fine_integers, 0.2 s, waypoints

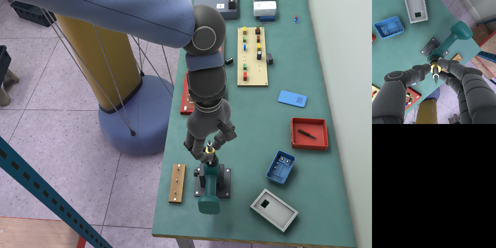R 853 -434 983, -1 0 -100, -36 -93 0, 13, tips 0 -18 176, 15 17 178, -15 18 178. Base. Camera 1122 -799 1712, -41 43 -80, 81 57 -10
85326,-43422,98321,30872,-5805,-124,1304,0,-1796,17602,1517,1727,17801,-1517,1791,17801,0,0,0

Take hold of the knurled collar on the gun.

85560,-43590,98207,25950,-17636,-94,4,0,-621,17103,1517,718,17393,-1517,879,17381,0,-8,0
